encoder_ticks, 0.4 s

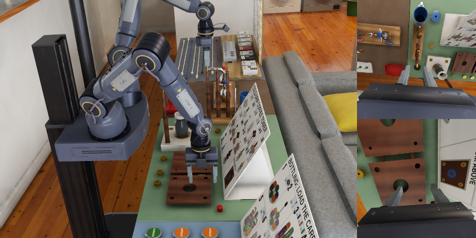R joints 18 44 3 112 -52 28 -59, 410 -280 61, 0 0 -100, 100 -1 0, 75. L joints 9 16 12 102 -26 66 14, 429 256 306, 0 0 -100, 0 -100 0, 34. Torso joints 586. Base. Camera 474 -1479 933, -10 88 -46, 99 7 -7
2253,2548,2081,3323,1461,2362,1380,75,2149,2228,2189,3210,1753,2798,2211,34,586,0,0,2048

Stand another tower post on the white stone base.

2253,2548,2081,3322,1462,2363,1380,75,2152,2243,2183,3226,1745,2768,2219,34,586,0,0,2048
